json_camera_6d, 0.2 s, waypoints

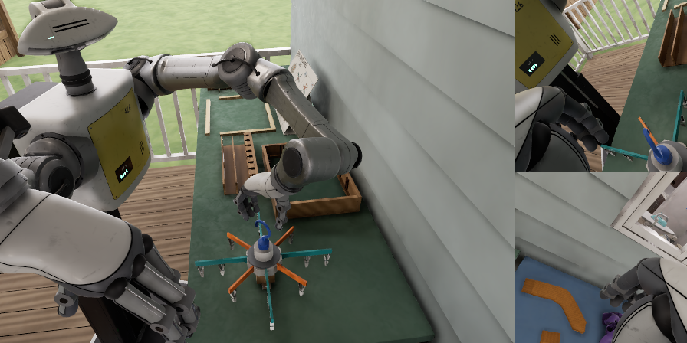R -127 133 342, 4 80 60, 98 7 -16, 104, tips 9 -10 133, 25 112 135, 7 113 135, -11 113 131. L 20 100 779, 3 80 59, 78 35 -52, 56, tips 13 -15 134, 25 -87 135, 7 -87 135, -11 -87 131. Base. Camera 852, -4 -80 -59
{"right": {"position": [-0.127, 0.133, 0.342], "rotation": [0.171, -0.592, 0.787, 0.985, 0.072, -0.160], "gripper": 0.104, "thumb": [0.009, -0.010, 0.133], "index": [0.025, 0.112, 0.135], "middle": [0.007, 0.113, 0.135], "ring": [-0.011, 0.113, 0.131]}, "left": {"position": [0.020, 0.100, 0.779], "rotation": [0.629, -0.480, 0.611, 0.776, 0.353, -0.522], "gripper": 0.056, "thumb": [0.013, -0.015, 0.134], "index": [0.025, -0.087, 0.135], "middle": [0.007, -0.087, 0.135], "ring": [-0.011, -0.087, 0.131]}, "base": [0.000, 0.000, 0.000]}

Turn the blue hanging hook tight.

{"right": {"position": [-0.128, 0.133, 0.342], "rotation": [0.171, -0.592, 0.788, 0.985, 0.072, -0.160], "gripper": 0.104, "thumb": [0.009, -0.010, 0.133], "index": [0.025, 0.112, 0.135], "middle": [0.007, 0.113, 0.135], "ring": [-0.011, 0.113, 0.131]}, "left": {"position": [0.019, 0.100, 0.786], "rotation": [0.513, -0.524, 0.679, 0.857, 0.278, -0.433], "gripper": 0.067, "thumb": [0.012, -0.009, 0.134], "index": [0.025, -0.093, 0.135], "middle": [0.007, -0.093, 0.135], "ring": [-0.011, -0.094, 0.131]}, "base": [0.000, 0.000, 0.000]}
